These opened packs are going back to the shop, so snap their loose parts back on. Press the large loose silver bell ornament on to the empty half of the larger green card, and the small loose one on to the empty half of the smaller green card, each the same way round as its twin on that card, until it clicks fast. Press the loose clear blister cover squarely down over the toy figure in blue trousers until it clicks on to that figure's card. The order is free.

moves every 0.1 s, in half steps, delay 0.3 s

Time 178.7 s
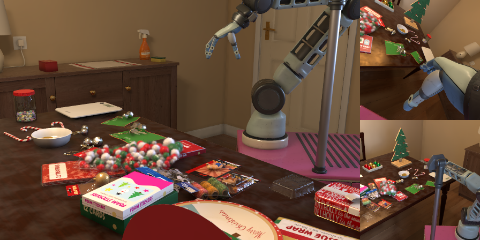C515 R536537594500600501401500511081t513490603i518589604m503590605r489590602l476588586e656489638

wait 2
Ri501500500r500491501l500498501
Rm501500500r500464495l502480506
Ri502500500m502500500r502447473l505455497
Rr502457456l506449473
Rl503469461
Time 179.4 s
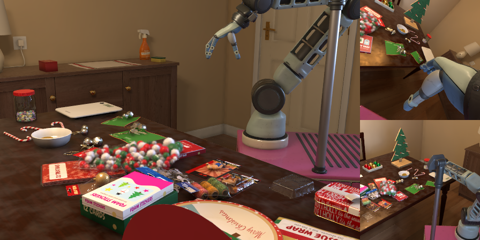C515 R536537594500600501401500511081t513490603i518589604m503590605r489588603l476587586e656489638

Rl502490471
Rl500500486
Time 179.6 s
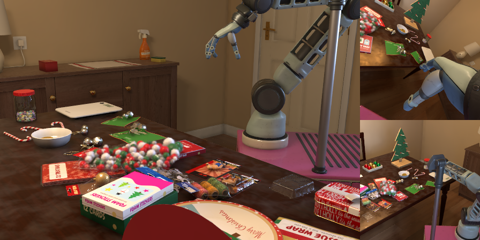C515 R536537594500600501401500511081t513490603i519589604m504590605r489553596l478565591e656489638

Rr500501496
R502502490500494500500r500500498l500500498
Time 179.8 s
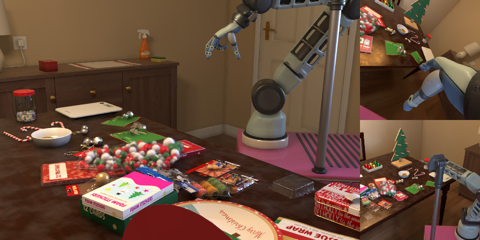C515 R536537594500600501401500511081t513490603i520589604m505590605r491533563l482532564e656489638

R507506474498486501500r500500498l500500499
R512512452498474501500r500500499
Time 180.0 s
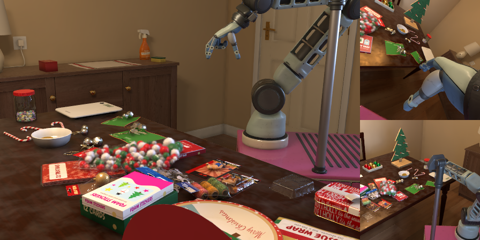C515 R536537594500600501401500511081t513489603i520589604m505590605r491533559l482532553e656489638

R518518427500462500500
R522524406500452500500
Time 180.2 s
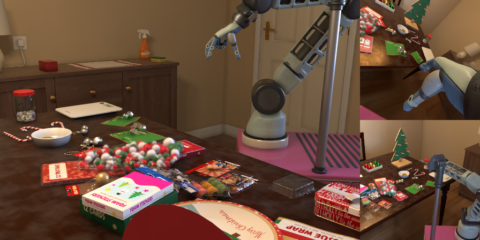C515 R536537594500600501400500509081t513489603i520589604m505590605r491533557l482532551e656488639

R526528392500444500500t500501500m500499500
R526530386499440498500
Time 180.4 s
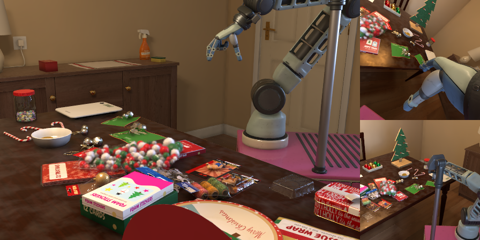C515 R537538589500600500400500500081t513489603i520589604m505590605r491533557l482532550e655487641

R527532383499438498500i500499500
R526532382498438501500
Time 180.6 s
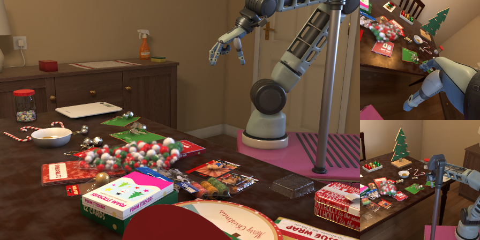C515 R539541578500600501402500482081t513489603i520589604m505590605r491533556l482532550e649483645

R526530382498438501500t500502501i500498501m500498500
R523530389499442498500t500500501i500500501m500499500
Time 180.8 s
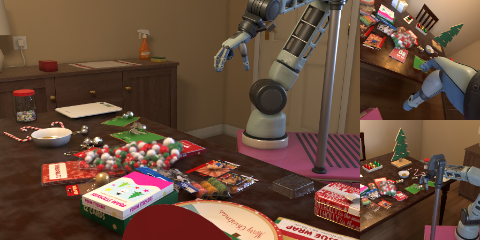C515 R542545566500600501408500460081t513490603i520589604m505589605r491533556l482532550e639478648

R524530393499444498500
R522528400500446500500
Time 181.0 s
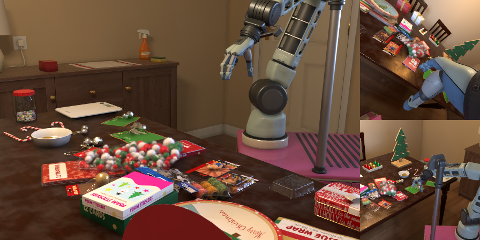C515 R544548553500600501420500440081t513490603i520588604m505589605r491533556l482532550e626472649

R520522410497452500500
R518520414497456500500e312518464
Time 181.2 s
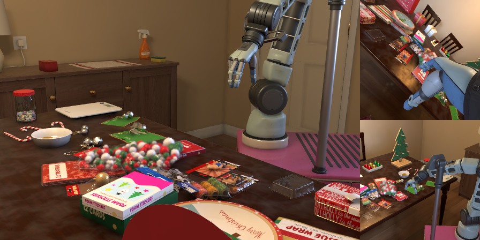C515 R547552541500600501435501424081t513491604i520588605m505588605r491533556l482532550e611468647

R521524408499452498500e331536441
R524530396500444500500e333556417
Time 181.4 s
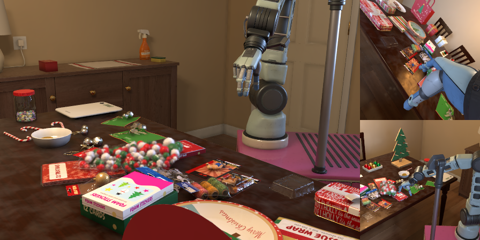C515 R550555530499600501452501412081t513491604i520586605m505588605r491533556l482532550e592466644

R522532387500442500500t500501500
R525532385500440500500
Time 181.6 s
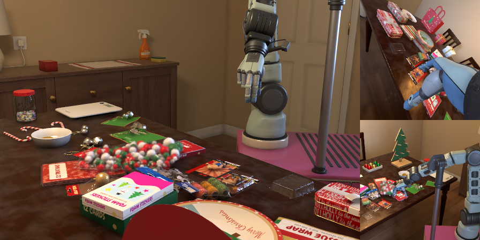C515 R551557521500600500468500405081t513491604i520586605m505588605r491533556l482532550e570468641

R526532386499440498500i500501500m500499500
R525532385499440498500
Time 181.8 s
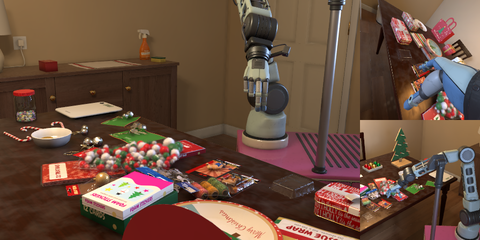C515 R554560509500600500489500401081t513491604i520586605m505588605r491533556l482532550e552474632

R526536389499442498500
R524542399498446501500
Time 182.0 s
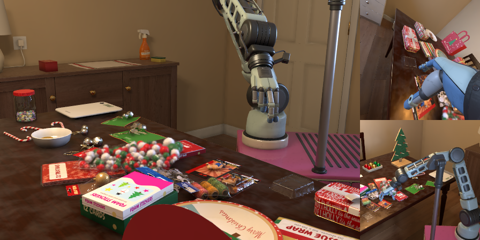C515 R557563496500600501512501401081t513492604i520586605m505588605r491533556l482532550e536484620

R519550418498460501500
R516556443499474498500
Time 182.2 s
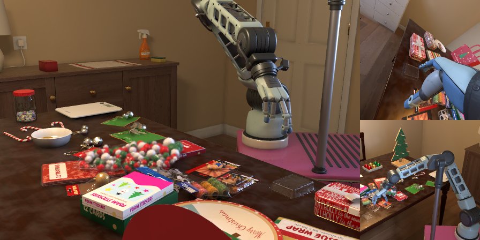C515 R559567483500600501534501406081t513492604i520586605m505587605r491533556l482532550e523498606

R509550467499486498500e493558457
R506534485e495532478
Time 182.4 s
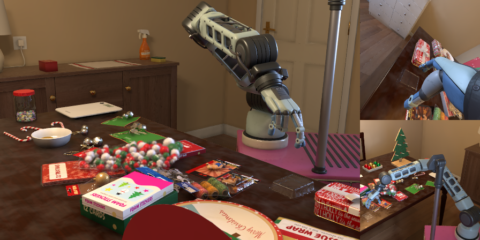C515 R562571472500600500553501415081t513492604i520587605m505587605r491533556l482532550e517513592

R503518495498500501500e498514491
R502508499
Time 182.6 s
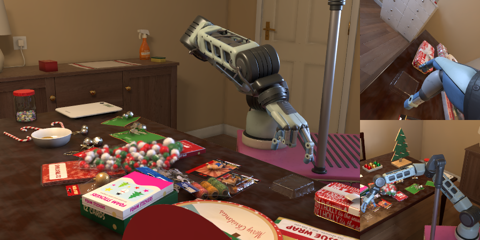C515 R563578465500600500561500421081t513492604i520587605m505587605r491533556l482532550e516522584

hold
hold
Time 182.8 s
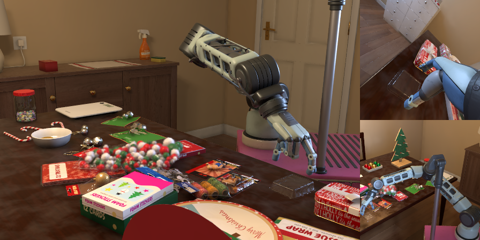C515 R564582463501600500563500423081t513492604i520587605m505587605r491533556l482532550e516526581

hold
hold
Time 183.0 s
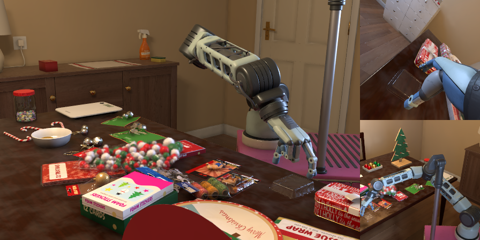C515 R564584462500600500563500422081t513492604i520587605m505587605r491533556l482532550e516527581

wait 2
R503494503
hold
R503496503
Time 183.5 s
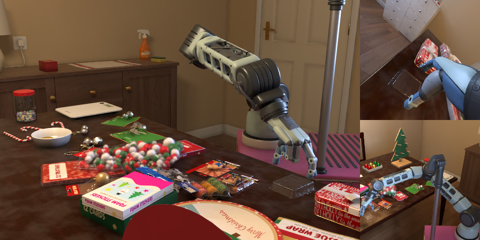C515 R564584462500600500563500422081t513492604i520587605m505587605r491533556l482532550e516527581

hold
hold
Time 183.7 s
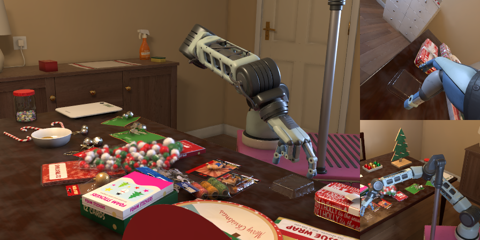C515 R564583463500600500563500422081t513492604i520587605m505587605r491533556l482532550e516527581

R504512505
R507526505
R507534505
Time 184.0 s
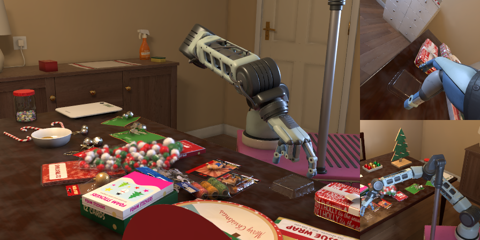C515 R564583463500600500563500422081t513492604i520587605m505587605r491533556l482532550e516527581

R505534503500498500500
R501526502
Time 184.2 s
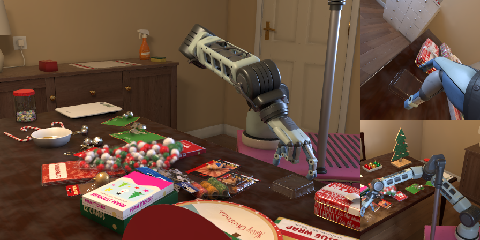C515 R564585463500600500563500422081t513492604i520587605m505587605r491533556l482532550e516527581

R501516502
R503506503
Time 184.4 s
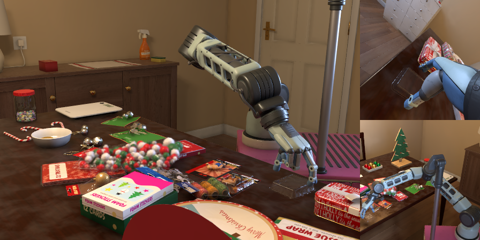C515 R565589463500600500563500422081t513492604i520587605m505587605r491533556l482532550e515528581

hold
R501498502
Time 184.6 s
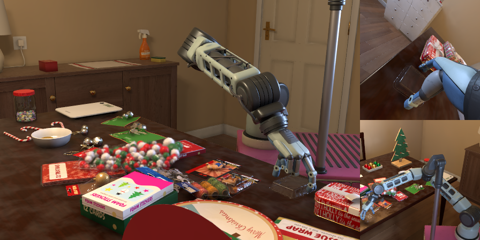C515 R565592463500600500564500423081t513492604i520587605m505587605r491533556l482532550e515529580

Rt500507501i500496500m500496500
Rt500508501m500495500
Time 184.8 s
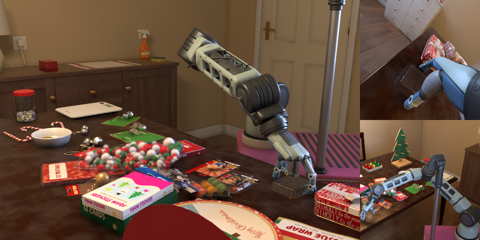C515 R565593464500600500564500423081t513492604i520587605m505587605r491533556l482532550e514530580

Ri500496500m500495500
Rt500505500i500496500m500495500
Rt500504500i500495500m500495500
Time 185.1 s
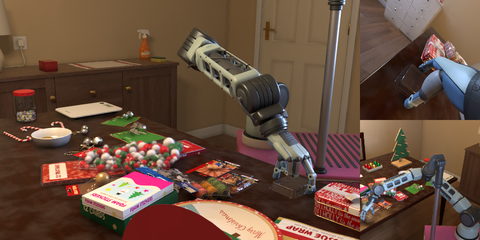C515 R565593464500600500564500423076t513495604i520584606m505585605r491533556l482532550e514530580

Rt500504500i500496500m500495500
Rt500505500i500496500m500495500
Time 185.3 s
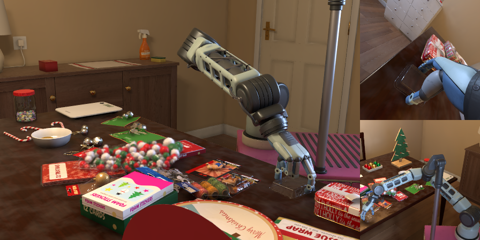C515 R565593464500600500564500423069t513500605i520582605m505582605r491533556l482532550e514530580

Ri500495500m500495500
Rt500499500i500499500m501500500
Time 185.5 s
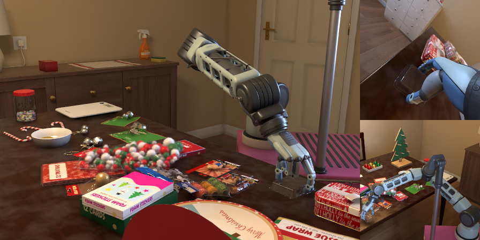C515 R565593464500600500564500423064t513502605i520578605m505578605r491533556l482532550e514530580

Rt500504500i500499500m500498500r500501499
Rt500509500i500498500m500497500r500500497l501500498
hold
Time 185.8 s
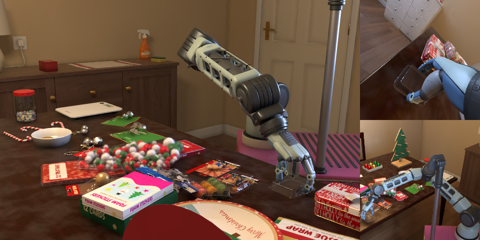C515 R565593464500600500564500423061t513503605i520576605m505576605r491533556l482532550e514530580

Rt500509500i500496500m500495499r500500497
Rl501500498
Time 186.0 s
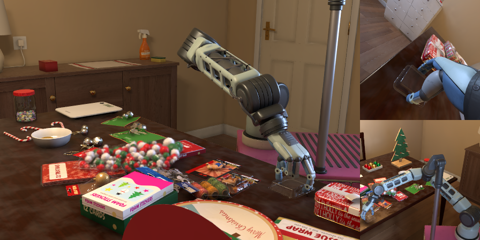C515 R565593464500600500564500423061t513502605i520576605m506576605r491533556l482532550e514530580

Rr500500498
R501494502m500495500r500500498l501500498
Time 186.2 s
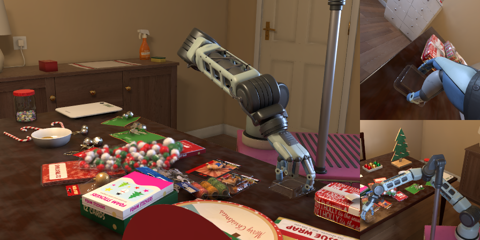C515 R565593464500600500564500423060t513504604i520576605m505576605r491533554l482532549e514530580

R501482502
R500468503r500500498l500500498
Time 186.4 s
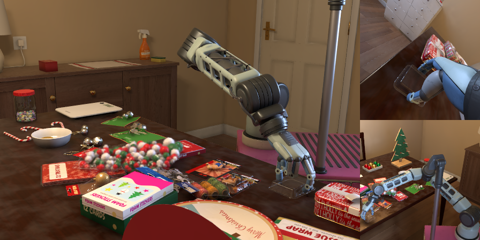C515 R565593464500600500564500423059t513504604i520576605m505576605r491534553l482532548e514530580

R484454515500498500500
R463450530500496500500
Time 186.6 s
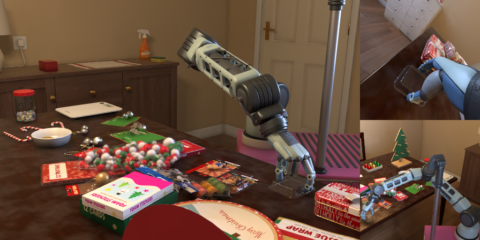C515 R565593464500600500564500423059t513504604i520576605m505576605r492533552l483532547e514530580

R438464547500492500500e456498551
R420480560500490500500e442510562
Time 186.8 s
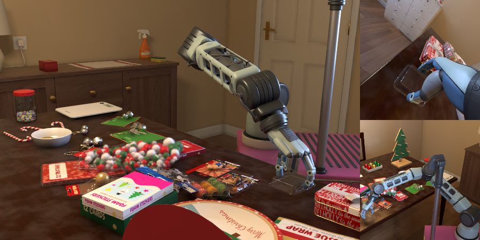C515 R565590464500600500564500423059t513504604i520576605m505576605r492533551l483533546e515528581

R407490567500490500500e439514567
R410494567500490500500e443516569
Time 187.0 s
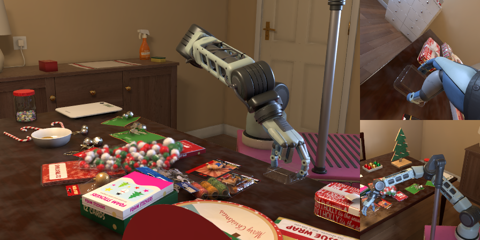C515 R560584467500600500565500424059t513504604i520576605m505576605r492533550l482533545e513526584

R415498563500490500500
R421502558500490500500
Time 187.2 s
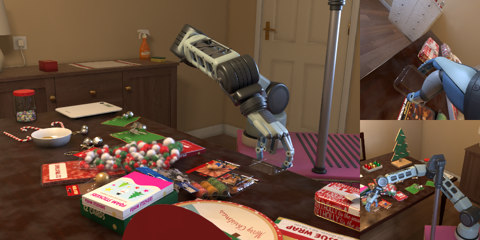C515 R552582473500600500567500426059t513504604i520576605m505576605r492533550l482533545e506527591

R436508549500492500500
R453512538
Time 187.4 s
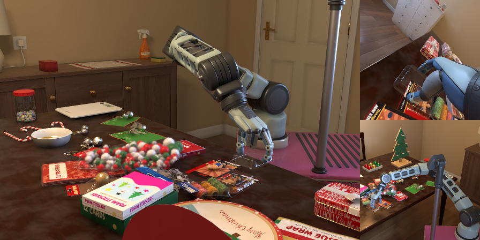C515 R542582480500600500570500429059t513504604i520576605m505576605r492533550l482533545e500529599

R472514523501498502500
R486516511
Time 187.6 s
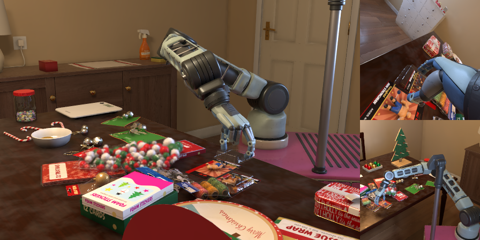C515 R533582487500600500573499432059t513504604i520576605m505576605r492533550l482533545e495531605

R497510505
R498504504t501508500r500501499l500501499
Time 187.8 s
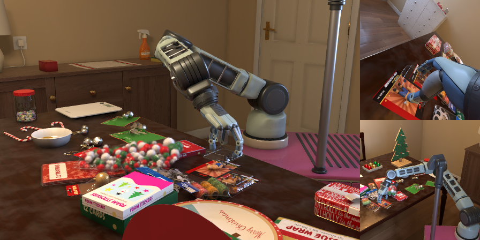C515 R527584491500600499574499433059t513504604i520576605m505576605r492533550l482533545e492532610

hold
hold
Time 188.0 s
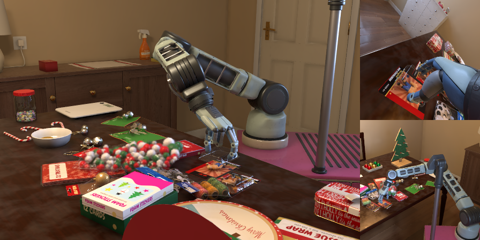C515 R525586492500600500574500433059t513504604i520576605m505576605r492533550l482533545e491533611

hold
hold
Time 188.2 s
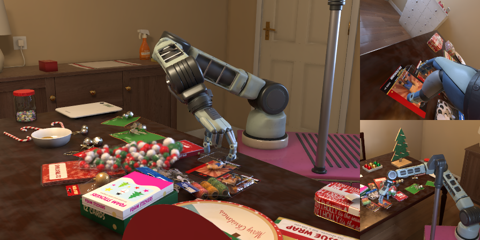C515 R525587493500600500574500433059t513504604i520576605m505576605r492533550l482533545e491533611

Rr500501499l500501500
R504498499
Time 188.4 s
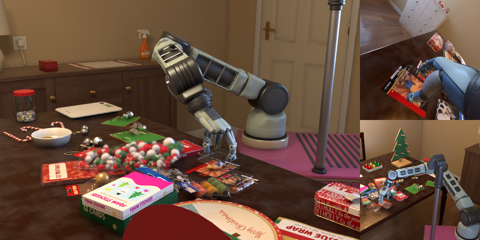C515 R525587493500600500574500433059t513504604i520576605m505576605r492534549l482533544e491533611

hold
hold
R503496500
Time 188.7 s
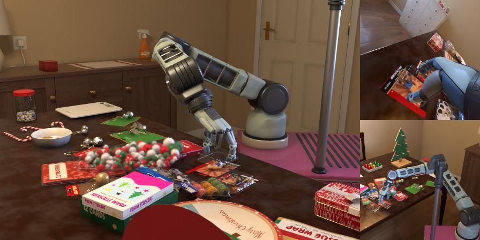C515 R525587493500600500574500433059t513504604i520576605m505576605r492535548l482534544e491533611

hold
R503498500
R500506500500498500500
R500514500
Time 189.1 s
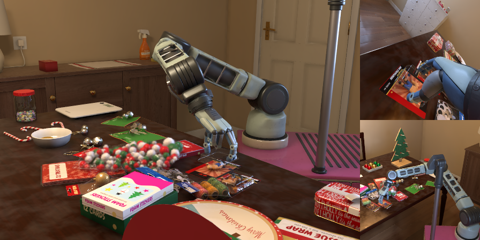C515 R525587492500600500574500433059t513504604i520576605m505576605r492535548l482534544e491533611

R500516500
R501514502
R501512502
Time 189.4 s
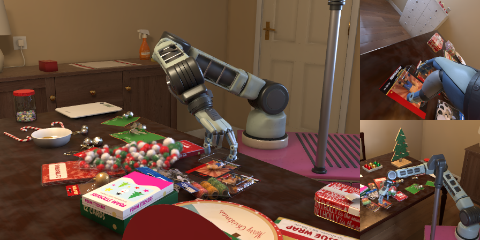C515 R525587492500600500575500434059t513504604i520576605m505576605r492535548l482534544e491534610

R501508502
R503506500
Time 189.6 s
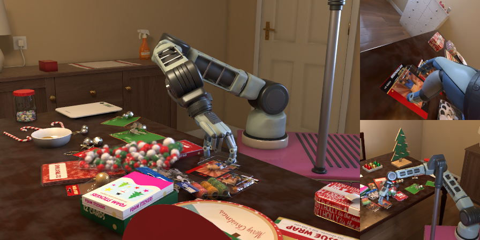C515 R525589492500600500575500434059t513504604i520576605m505576605r492535548l482534544e491535610

R503504500t500506500i500497500m500497500
Rt500502500i500499500m500499500
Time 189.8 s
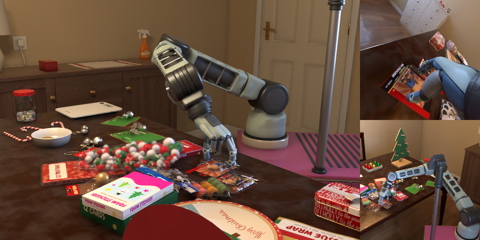C515 R525591492500600500575500434059t513504604i520576605m505576605r492535548l482534544e490536610

Rt500499500i500501500m500501500
Rt500498500i500502500m500502500
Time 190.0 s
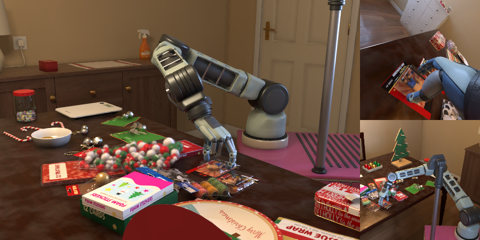C515 R525592492500600500575500434059t513504604i520576605m505576605r492535548l482534544e490536610

Rt500497500i500504500m500504500
Rt500497500
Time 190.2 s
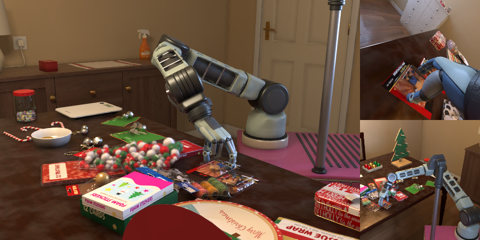C515 R525592492500600500575500434060t513503604i520576605m505576605r492535548l482534544e490536610

Rm500502500r500500502l500500501
Rr500500503l501498502
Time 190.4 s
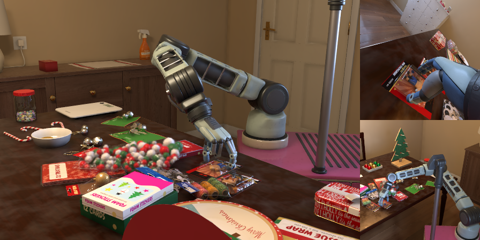C515 R525592492500600500575500434063t513502604i520577605m505577605r492535548l482534544e490536610

R501496502r500499503l501499505
R501486502i500499500r500500502l500499504e498504501
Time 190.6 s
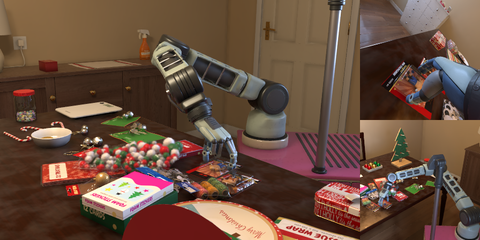C515 R525592492500600500575500434067t513500604i520580605m505580605r492535548l482534544e490536610

R501476502r500500502l500500503
R501476502t499500500
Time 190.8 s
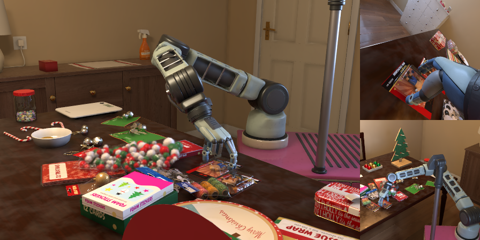C515 R525592492500600500575500434068t513499604i520580605m505580605r492535550l482534545e490536610

R503478500r500500502l500500501
R503486500
